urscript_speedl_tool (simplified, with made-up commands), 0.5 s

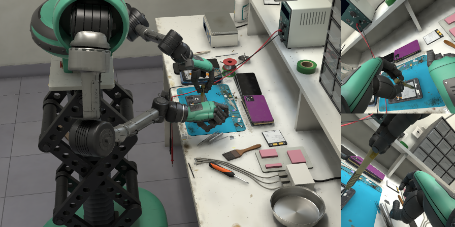R 151 1073 1443, 61 79 8, 78 -62 11, 16, tips 17 25 106, 17 68 107, 6 44 74, -10 41 66, -21 39 60. L 94 995 1537, 1 100 3, -92 2 -39, 5, tips 14 -38 124, 24 -57 125, 6 -58 124, -10 -43 56, -22 -42 51. Base. Camera 1888, -1 58 81, 100 1 0

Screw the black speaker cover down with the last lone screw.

right: speedl(in_tool([0.000, 0.000, 0.000, 0.00, 0.00, 0.00]), a=5)
right: rq_move(213)
right: set_thumb([0.000, 0.000, 0.000])
right: set_index([0.000, 0.000, 0.000])
right: set_middle([0.000, 0.000, 0.000])
right: set_ring([0.000, 0.000, 0.000])
right: set_little([0.000, 0.000, 0.000])
left: speedl(in_tool([0.000, 0.000, -0.004, 0.00, 0.00, 0.00]), a=5)
left: rq_move(255)
left: set_thumb([0.000, 0.000, 0.000])
left: set_index([0.000, 0.000, 0.000])
left: set_middle([0.000, 0.000, 0.000])
left: set_ring([0.000, 0.000, 0.000])
left: set_little([0.000, 0.000, 0.000])
set_base([0.000, 0.000, 0.000])
